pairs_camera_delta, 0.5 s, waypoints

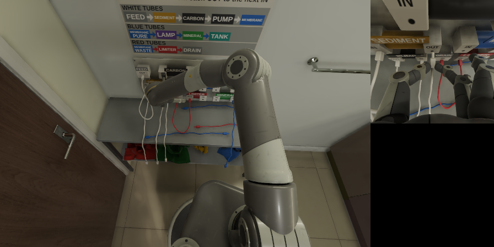R -98 -170 1026, 8 -17 98, 99 10 -6, 7, tips 0 -15 175, 30 95 176, 0 15 178, -30 95 176. Base. Head 22 60. Camera 1780, 0 -50 -86

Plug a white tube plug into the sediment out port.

position x=+0 y=-2 z=+15 rotation rx=-3.9 ry=-0.7 rz=+0.4 grip=-7 thumb thumb_x=+0 thumb_y=+20 thumb_z=-10 index index_x=+0 index_y=+0 index_z=+0 middle middle_x=+0 middle_y=-35 middle_z=-19 ring ring_x=+0 ring_y=+1 ring_z=+0 | base forward=+0 left=+0 turn_left=+0.0 | head pan=-0.6 tilt=-0.1
